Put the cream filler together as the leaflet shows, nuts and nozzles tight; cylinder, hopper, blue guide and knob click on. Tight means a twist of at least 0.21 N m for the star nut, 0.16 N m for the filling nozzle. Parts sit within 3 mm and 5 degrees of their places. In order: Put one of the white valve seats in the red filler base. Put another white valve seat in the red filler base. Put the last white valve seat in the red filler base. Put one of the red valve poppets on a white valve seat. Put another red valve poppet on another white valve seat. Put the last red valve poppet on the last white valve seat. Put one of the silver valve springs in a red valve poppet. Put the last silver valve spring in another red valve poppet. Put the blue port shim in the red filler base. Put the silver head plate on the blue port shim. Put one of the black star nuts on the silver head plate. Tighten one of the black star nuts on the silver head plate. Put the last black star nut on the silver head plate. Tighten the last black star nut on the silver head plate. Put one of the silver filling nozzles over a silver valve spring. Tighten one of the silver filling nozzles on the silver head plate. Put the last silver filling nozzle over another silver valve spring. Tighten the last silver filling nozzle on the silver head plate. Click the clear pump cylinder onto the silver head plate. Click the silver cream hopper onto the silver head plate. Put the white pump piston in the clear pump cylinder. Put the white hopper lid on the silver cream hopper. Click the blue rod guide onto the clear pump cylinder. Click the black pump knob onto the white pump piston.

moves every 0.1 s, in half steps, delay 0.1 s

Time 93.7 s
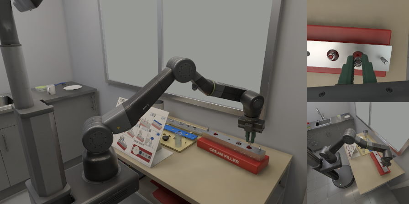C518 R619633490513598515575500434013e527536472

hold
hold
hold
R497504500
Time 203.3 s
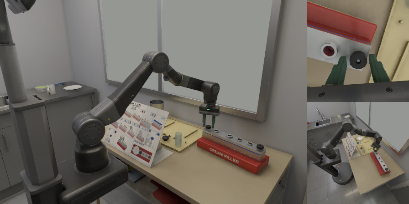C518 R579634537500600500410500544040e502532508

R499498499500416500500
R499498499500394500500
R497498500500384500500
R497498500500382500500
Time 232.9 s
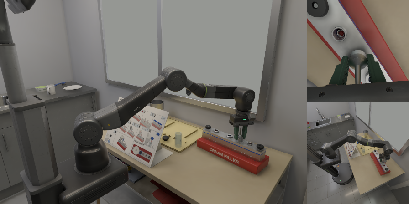C518 R610634499500600499400500503032e521549489

R497500503501578499500
R497500503500548500500
R497500503500522500500
hold
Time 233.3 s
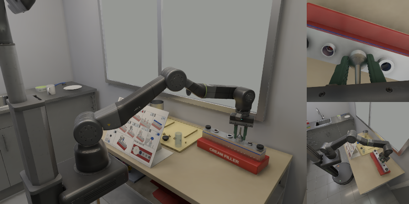C518 R610634499500600499414500551032e521550489

hold
R497500503501498499510
R497500503501498499508
hold
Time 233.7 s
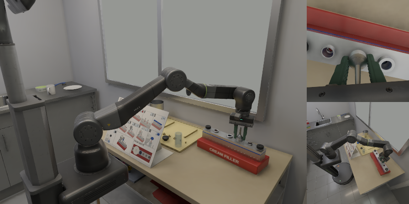C518 R610634499500600500415500552032e521549489

hold
hold
R497496500500500500500
R496496499500496500500
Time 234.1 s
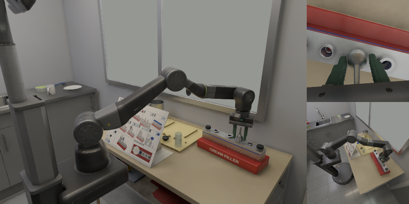C518 R610634500500600500414500552040e521550489

R497496500500474500500
R497496500500446500500
R497498500500414500500
R497498500499392499500
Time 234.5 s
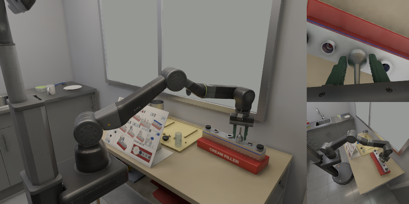C518 R610634500500600500404500526040e521550489

R497498500499384499500
R497496500500382500500
R496498499499382501500
R496498499500382500500
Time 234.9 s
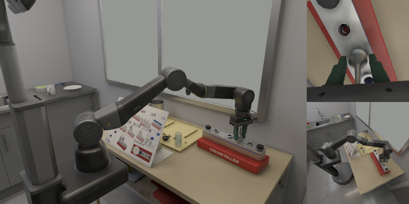C518 R610634500501600500417500444040e521549489

R497498500500382500500
R499498499500382500500
R497498500499382501500
R497498500499380501500
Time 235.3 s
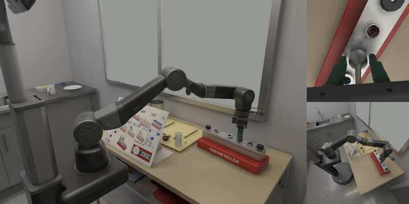C518 R610634500501600500489500401040e521549489

R497498500500380500500
R497498500500382500500
R497496500499382499500
R497498500499382499500
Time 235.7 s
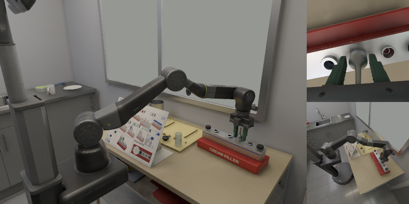C518 R610634500500600500570500429040e521549489

R497498500500382500500
R497498500500382500500
R497498500500380500500
R497496500500380500500
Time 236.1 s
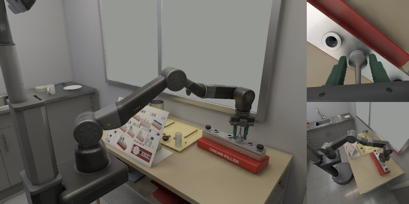C518 R610634500500600500600500508040e521549489

R497498500500382500500
R497498500499388499500
R497498500499410499500
R496496502500436500460
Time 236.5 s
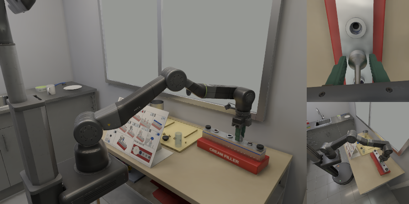C518 R610634500500600500561500580040e521549489

R497498500500466500500
R497498500500488500500
hold
hold
